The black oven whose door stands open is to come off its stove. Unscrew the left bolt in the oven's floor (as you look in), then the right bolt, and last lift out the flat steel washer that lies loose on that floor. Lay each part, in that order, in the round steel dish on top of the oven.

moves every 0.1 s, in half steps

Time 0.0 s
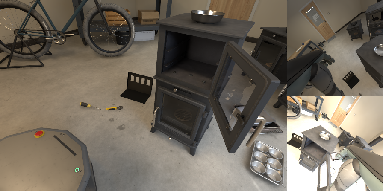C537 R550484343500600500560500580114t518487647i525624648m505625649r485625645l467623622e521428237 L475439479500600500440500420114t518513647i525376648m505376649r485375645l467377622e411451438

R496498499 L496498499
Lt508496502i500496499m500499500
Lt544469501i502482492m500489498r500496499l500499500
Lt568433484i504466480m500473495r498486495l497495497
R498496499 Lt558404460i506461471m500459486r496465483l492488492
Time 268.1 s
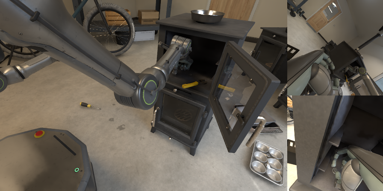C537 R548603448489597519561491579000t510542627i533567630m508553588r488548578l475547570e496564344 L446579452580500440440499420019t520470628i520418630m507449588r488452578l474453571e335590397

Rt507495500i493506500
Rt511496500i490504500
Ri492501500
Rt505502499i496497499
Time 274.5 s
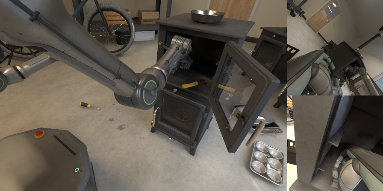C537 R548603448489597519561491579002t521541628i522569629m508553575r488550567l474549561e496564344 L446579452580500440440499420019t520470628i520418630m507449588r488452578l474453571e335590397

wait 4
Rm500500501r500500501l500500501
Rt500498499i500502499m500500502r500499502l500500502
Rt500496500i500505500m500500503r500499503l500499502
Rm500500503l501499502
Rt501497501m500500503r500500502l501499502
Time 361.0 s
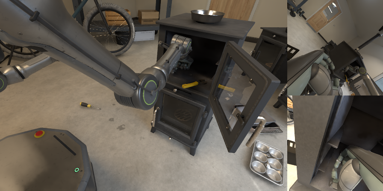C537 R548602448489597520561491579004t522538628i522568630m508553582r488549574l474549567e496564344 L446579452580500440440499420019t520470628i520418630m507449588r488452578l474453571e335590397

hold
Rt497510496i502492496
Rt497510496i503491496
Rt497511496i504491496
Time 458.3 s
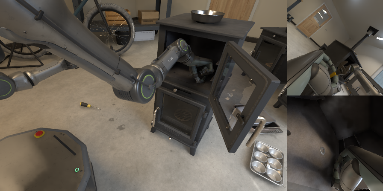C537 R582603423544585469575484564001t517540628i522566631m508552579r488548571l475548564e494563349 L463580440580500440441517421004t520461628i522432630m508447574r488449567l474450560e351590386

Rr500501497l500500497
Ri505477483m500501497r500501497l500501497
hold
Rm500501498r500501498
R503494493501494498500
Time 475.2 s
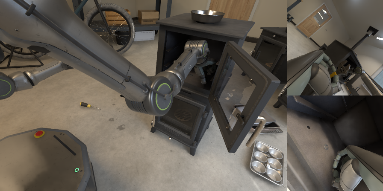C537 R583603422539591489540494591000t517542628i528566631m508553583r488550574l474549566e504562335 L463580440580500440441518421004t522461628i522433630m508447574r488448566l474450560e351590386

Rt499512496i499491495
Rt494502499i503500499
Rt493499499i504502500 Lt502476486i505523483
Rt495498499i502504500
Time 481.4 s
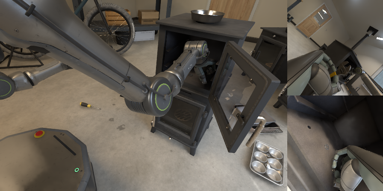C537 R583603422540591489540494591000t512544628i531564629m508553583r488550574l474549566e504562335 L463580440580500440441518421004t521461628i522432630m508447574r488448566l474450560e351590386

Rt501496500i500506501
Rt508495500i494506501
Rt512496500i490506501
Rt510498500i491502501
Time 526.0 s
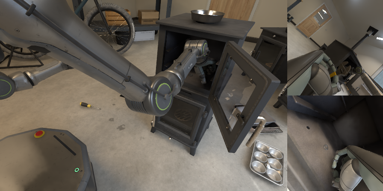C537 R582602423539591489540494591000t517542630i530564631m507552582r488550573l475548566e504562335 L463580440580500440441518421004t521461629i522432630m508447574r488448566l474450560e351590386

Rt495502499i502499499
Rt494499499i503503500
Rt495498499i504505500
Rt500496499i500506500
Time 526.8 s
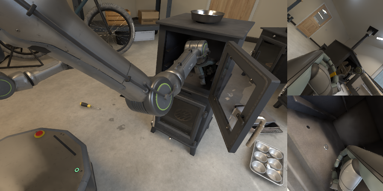C537 R583603422539591489540494591007t522537628i522571630m507552582r488550573l475548566e505562335 L463580440580500440441518421004t521461629i522432630m508447574r488448566l474450560e351590386

Rt502507498i499493498
Rt500511497i501489497
Rt498509498i501490497
hold
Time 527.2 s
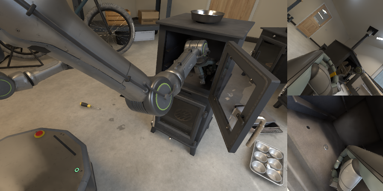C537 R583602423540591489540494591001t523541629i522567631m507552582r488550573l475548566e505562335 L463580440580500440441518421004t521461629i522432630m508447574r488448566l474450560e351590386

Rt498509497i502491496
Rt498509496i503491495
Rt497510496
Rt497510496i503491495
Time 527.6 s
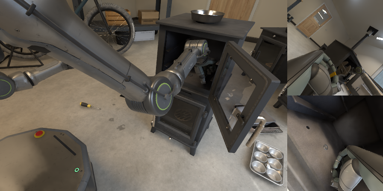C537 R583602423540591489540494591000t520542629i525566631m507552582r488550573l475548566e505562335 L463580439580500440441518421004t521461629i522432630m508447574r488448566l474450560e351590386

Rt497511496i502490496
Rt498511496
Rt499512496
Rt495503499i501499499
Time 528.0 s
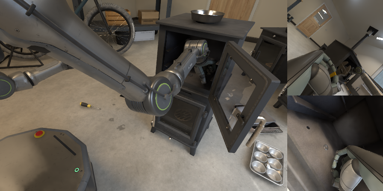C537 R582602423539591489540494591000t517543630i530564631m507552582r488550573l475548566e504562335 L463580440580500440441518421004t521461629i522432630m508447574r488448566l474450560e351590386

Rt494500499i503501499
Rt493499498i503503499
Rt498497499i501504500
Rt504495500i496505500
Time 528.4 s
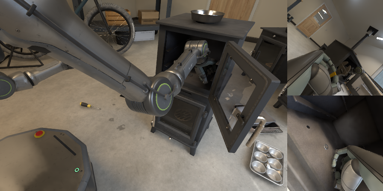C537 R583603422539591489540494591001t510541628i532567630m507552582r488550573l475548566e505562335 L463580440580500440441518421004t521461629i522432630m508447574r488448566l474450560e351590386

Rt510495500i491505500
Rt512497500i490503500
Rt508500500i494500500
Rt504505499i498494499
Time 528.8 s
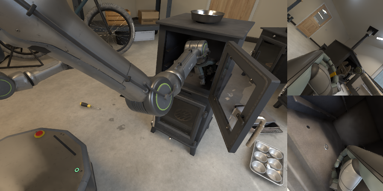C537 R583603422539591489540494591006t523538628i522570630m507552582r488550573l475548566e505562335 L463580440580500440441518421004t521461629i522432630m508447574r488448566l474450560e351590386

Rt501510497i501490497
Rt501511497i502489497
Rt498508497i502491496
Rt498509497
Rt497509496i502491495
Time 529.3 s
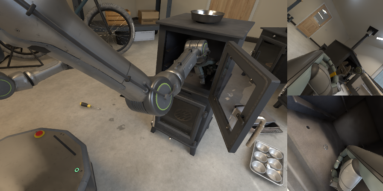C537 R583602423540591489540494591000t523541629i522567631m507552582r488550573l475548566e505562335 L463580439580500440441518421004t521461629i522432630m508447574r488448566l474450560e351590386

Rt497509496
Rt497510496i503490496
Rt497511496
hold
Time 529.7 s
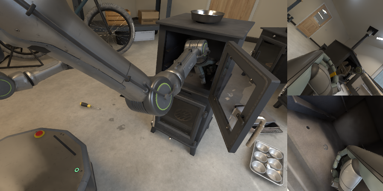C537 R583602423539591489540494591000t519542629i527565631m507552582r488550573l475548566e505562335 L463580439580500440441518421004t521461629i522432630m508447574r488448566l474450560e351590386

Rt498512496i499490495
hold
Rt494502499i503499499
Rt493499499i503503500
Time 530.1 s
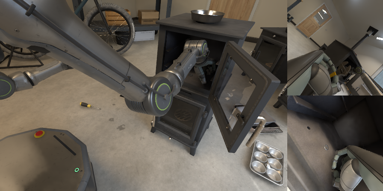C537 R582603423539591489540494591000t515543629i530561630m507552582r488550573l475548566e504562335 L463580440580500440441518421004t521461629i522432630m508447574r488448566l474450560e351590386

Rt495497499i503505500
Rt501495499i499506500
Rt508495500i493506500
Rt512496500i490504500
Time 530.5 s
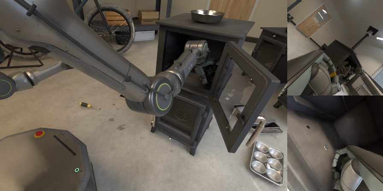C537 R583603422539591489540494591004t514539628i530569630m507552582r488550573l475548566e505562335 L463580440580500440441518421004t521461629i522432630m508447574r488448566l474450560e351590386

Rt510498500i492501500
Rt505503499i496497499
Rt502508498i500492498
Rt501512497i502489497
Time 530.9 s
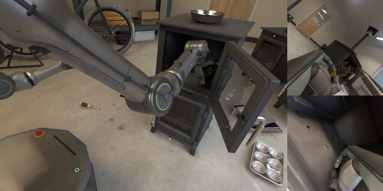C537 R583603422539591489540494591002t523540628i522567629m507552582r488550573l475548566e505562335 L463580440580500440441518421004t521461629i522432630m508447574r488448566l474450560e351590386

Rt499509497i502491497
Rt498509497
Rt497509496
Rt497509496i502491495
Rt497510496
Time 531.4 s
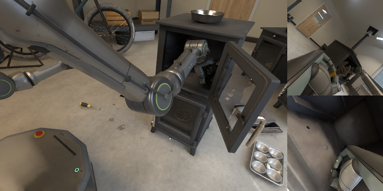C537 R583602423540591489540494591000t521542629i523566631m507552582r488550573l475548566e505562335 L463580439580500440441518421004t521461629i522432630m508447574r488448566l474450560e351590386

Rt497510496i502490496
Rt497511496
Ri501490496
Rt499512495
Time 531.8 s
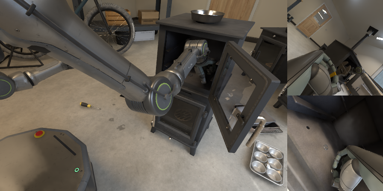C537 R583602423540591489540494591000t517542629i528565631m507552582r488550573l475548566e505562335 L463580440580500440441518421004t521461629i522432630m508447574r488448566l474450560e351590386

Rt495503499i503498499
Rt493500499i503501499
Rt494499499i503503499
Rt499496499i501505500
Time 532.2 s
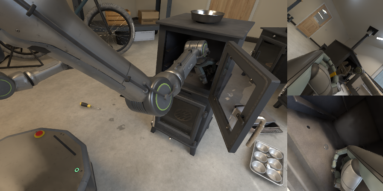C537 R583603422539591489540494591000t511543629i532565630m507552582r488550573l475548566e504562335 L463580440580500440441517421004t521461629i522432630m508447574r488448566l474450560e351590386

Rt506495499i496506500
Rt511495500i491505500
Rt511497500i490503500
Rt507501500i494498500
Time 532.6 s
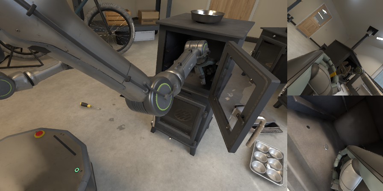C537 R583603422539591489540494591007t521537628i524571630m507552582r488550573l475548566e505562335 L463580440580500440441518421004t521461629i522432630m508447574r488448566l474450560e351590386

Rt503506499i499493499
Rt501511497i501489497
Rt498510497i501490496
Ri501491496
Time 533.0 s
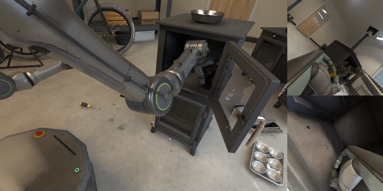C537 R583602423540591489540494591001t523541628i522567630m507552582r488550573l475548566e505562335 L463580440580500440441518421004t521461629i522432630m508447574r488448566l474450560e351590386

Rt498509497i502491496
Rt498509496
Rt497510496i503491495
Rt497510496i503490495
Rt497511496i503490495
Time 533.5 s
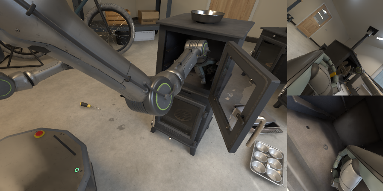C537 R583602423540591489540494591000t519542629i526566631m507552582r488550573l475548566e505562335 L463580439580500440441518421004t521461629i522432630m508447574r488448566l474450560e351590386

Rt498511496
Rt499512496i500490496
Rt496503499i502498499
Rt494501499i502500499
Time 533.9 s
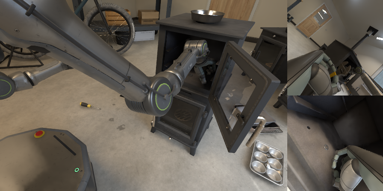C537 R582603422539591489540494591000t515543629i530562630m507552582r488550573l475548566e504562335 L463580440580500440441518421004t521461629i522432630m508447574r488448566l474450560e351590386

Rt494498499i503504500
Rt497497499i502504500
Rt503495500i498505501
Rt509495500i492505500
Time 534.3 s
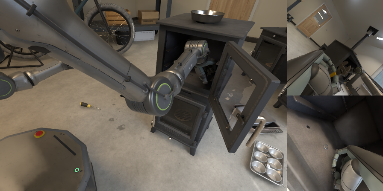C537 R583603422539591489540494591003t513540628i531568630m507552582r488550573l475548566e505562335 L463580440580500440441518421004t521461629i522432630m508447574r488448566l474450560e351590386

Rt512496500i489504500
Rt509499500i492501500
Rt504504499i497496499
Rt501509498i501491498
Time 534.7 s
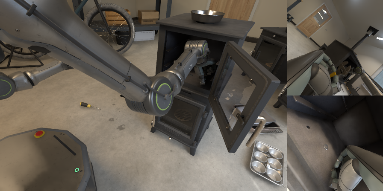C537 R583603422540591489540494591003t523539628i522569630m507552582r488550573l475548566e505562335 L463580440580500440441518421004t521461629i522432630m508447574r488448566l474450560e351590386

Rt500512497i502488497
Rt499508498i502491497
Rt498509497
Rt497509496i502491495
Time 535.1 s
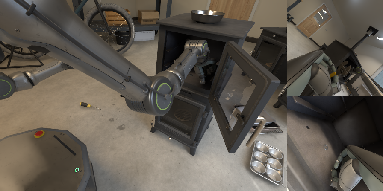C537 R583602423540591489540494591000t522541629i523566631m507552582r488550573l475548566e505562335 L463580439580500440441518421004t521461629i522432630m508447574r488448566l474450560e351590386

Ri502491495
Rt497510496i502491495
Ri502490495
Rt497511496
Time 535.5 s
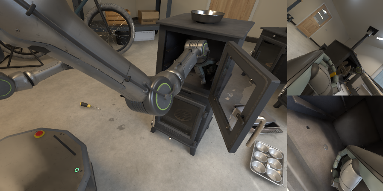C537 R583602423540591489540494591000t519542629i527565631m507552582r488550573l475548566e505562335 L463580440580500440441518421004t521461629i522432630m508447574r488448566l474450560e351590386

Rt498512496i501490496
hold
Rt495502498i503499499
Rt494499499i503504500
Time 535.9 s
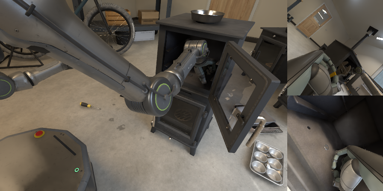C537 R582603422539591489540494591000t514544629i531562630m507552582r488550573l475548566e504562335 L463580440580500440441518421004t521461629i522432630m508447574r488448566l474450560e351590386

Rt495498499
Rt500496500i500505501
Rt506495500i494505500
Rt511495500i490505500
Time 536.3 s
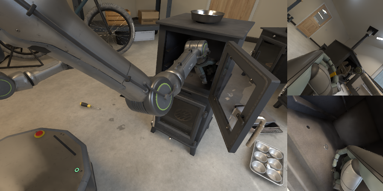C537 R583603422539591489540494591004t515539629i529569630m507552582r488550573l475548566e505562335 L463580440580500440441518421004t521461629i522432630m508447574r488448566l474450560e351590386

Rt511497500i491503500
Rt506501499i495498499
Rt502507498i499492498
Rt500511497i501489497
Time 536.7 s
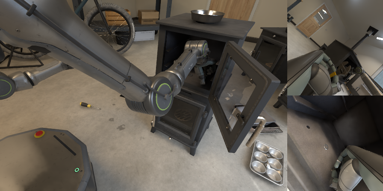C537 R583603423540591489540494591001t523541627i522567630m507552582r488550573l475548566e505562335 L463580440580500440441518421004t521461629i522432630m508447574r488448566l474450560e351590386

Rt499510498i502490497
hold
Rt498509496i502491495
Rt497509496i502491495
Rt497510496i503491495
